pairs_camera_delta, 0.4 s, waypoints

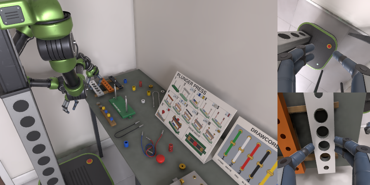R -314 -48 1612, 4 82 57, -87 31 -39, 40, tips 0 -28 145, 12 29 146, -12 29 146. L -478 119 1576, -17 87 45, 57 -29 77, 40, tips 0 29 146, 12 -28 147, -12 -28 147. Base. Camera 1679, -4 -82 -57

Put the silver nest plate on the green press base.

R: position x=+61 y=-11 z=-141 rotation rx=+0.0 ry=+0.0 rz=+0.0 grip=-15 thumb thumb_x=+0 thumb_y=+20 thumb_z=-6 index index_x=+0 index_y=-18 index_z=-5 middle middle_x=+0 middle_y=-18 middle_z=-5 | L: position x=+0 y=+0 z=+0 grip=+1 thumb thumb_x=+0 thumb_y=+0 thumb_z=+0 index index_x=+0 index_y=+0 index_z=+0 middle middle_x=+0 middle_y=+0 middle_z=+0 | base forward=+0 left=+0 turn_left=+0.0
